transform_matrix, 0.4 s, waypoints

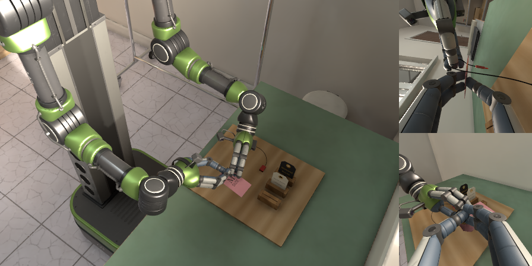R 514 -40 961, 61 72 -34, 76 -65 0, 0, tips 0 -3 144, 12 4 146, -12 3 146. L 536 -10 934, 34 -94 -3, -6 1 -100, 0, tips 0 7 144, 12 -6 146, -12 -6 146. Base. Camera 786 -572 1865, -35 52 -78, 82 58 1
right matrix: 0.221 0.764 0.606 0.514 0.260 -0.645 0.718 -0.040 0.940 -0.001 -0.342 0.961; gripper: 0.000; thumb: 0.000 -0.003 0.144; index: 0.012 0.004 0.146; middle: -0.012 0.003 0.146
left matrix: -0.938 -0.060 0.343 0.536 -0.344 0.014 -0.939 -0.010 0.051 -0.998 -0.034 0.934; gripper: 0.000; thumb: 0.000 0.007 0.144; index: 0.012 -0.006 0.146; middle: -0.012 -0.006 0.146
base: 0.000 0.000 0.000

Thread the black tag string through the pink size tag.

right gripper: 0.015; thumb: 0.000 -0.017 0.146; index: 0.012 0.016 0.147; middle: -0.012 0.015 0.147
left thumb: 0.000 -0.002 0.140; index: 0.012 0.002 0.142; middle: -0.012 0.004 0.141
